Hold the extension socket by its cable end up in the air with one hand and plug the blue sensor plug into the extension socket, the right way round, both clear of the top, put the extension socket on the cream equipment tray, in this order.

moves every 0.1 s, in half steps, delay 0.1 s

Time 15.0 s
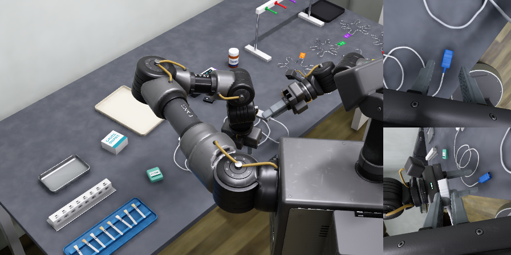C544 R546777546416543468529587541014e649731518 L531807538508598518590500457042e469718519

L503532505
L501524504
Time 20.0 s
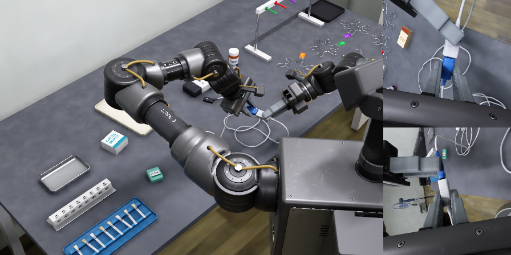C544 R546777546416543468529587541014e649731518 L537777554544585530450551430019e452709506

L505500497
L507500494
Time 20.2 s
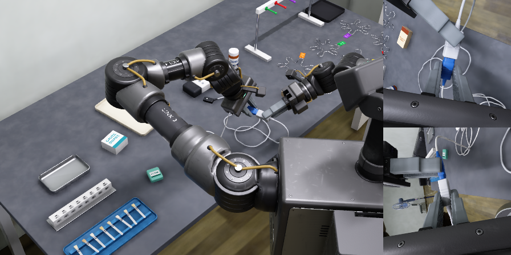C544 R546777546416543468529587541014e649731518 L538777554544585530450551430019e453709506

L510500492
L512500491
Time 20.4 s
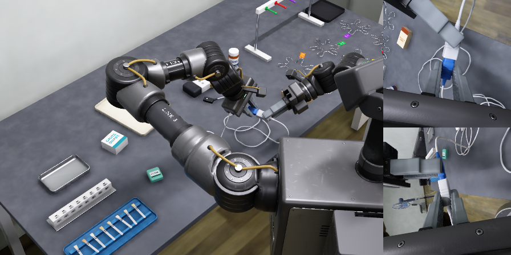C544 R546777546416543468529587541014e649731518 L538777553544585530450551430019e453709507

L514498491
L516498488
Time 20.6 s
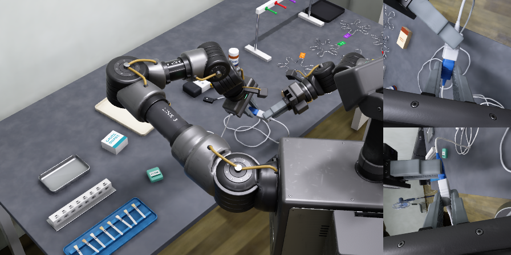C544 R546777545416543467529587541014e650731518 L539777553543585531450551430019e453709507

L518498488500502498500
L519500486
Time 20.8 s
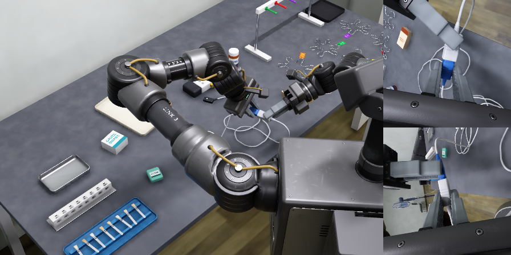C544 R547777545416543467529587540014e650731518 L539777552542585531450551429019e454709507

L521498485
hold
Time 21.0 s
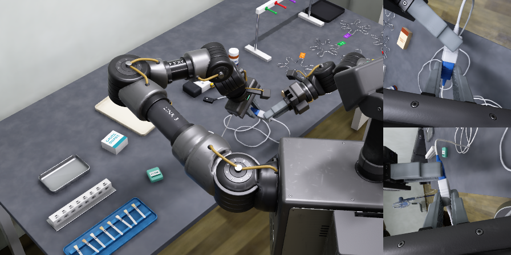C544 R547777545416543467529587540014e650731518 L540777552542585532450551430019e454709508

L516498490
L505498497
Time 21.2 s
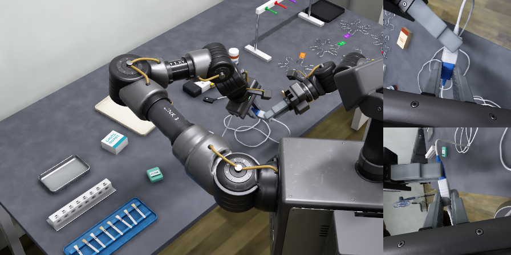C544 R547777545416543466529587540014e650731518 L540777552542585532451551429019e455709508

L495498503
L489500506e492498492
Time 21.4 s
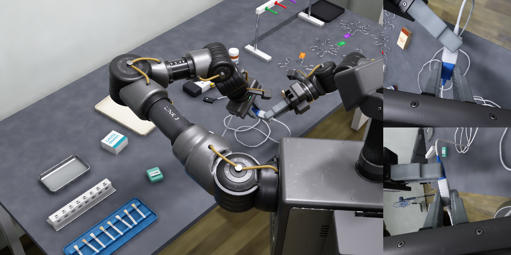C544 R547777545416543467529587541014e650731518 L540777552542585532450551430019e455709508

L487500507
hold
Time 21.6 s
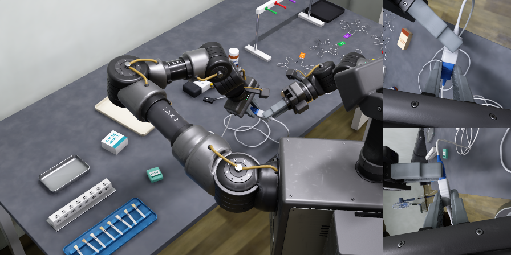C544 R546777545416543468529587541014e649731518 L539777553544585530450551430019e453709507

hold
L497500503
